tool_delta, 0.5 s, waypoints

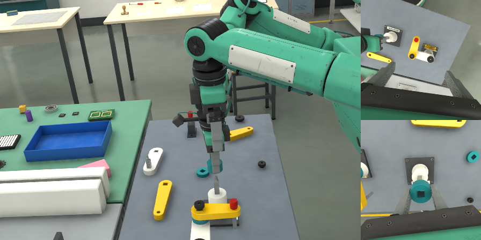R 27 710 1051, 0 100 -1, -7 0 100, 42. L 26 488 849, 0 100 0, 5 0 -100, 110. Base. Camera 888, -5 47 88, 100 10 0

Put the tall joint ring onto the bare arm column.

R501500509501499506490 L500499500500500500500 B500500500
